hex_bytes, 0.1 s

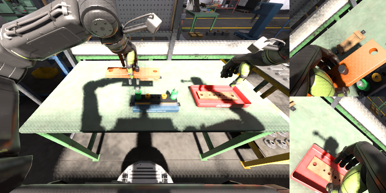R 358 258 330, 1 100 0, 1 0 100, 44, tips 15 17 125, 22 77 125, 4 76 125, -13 77 122, -27 79 109. L -48 223 339, 6 100 -1, -9 -1 -100, 48, tips 16 -17 124, 21 -81 125, 4 -80 125, -12 -78 121, -28 -76 109. Base. Head 0 48. Camera 438, 0 74 67, 100 0 0

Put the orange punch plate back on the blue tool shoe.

80080080080080080089D80080080080080080080080080080080080080080080092E7F581781280F802A75800800800800800800800800800800800800800800800800800800800800
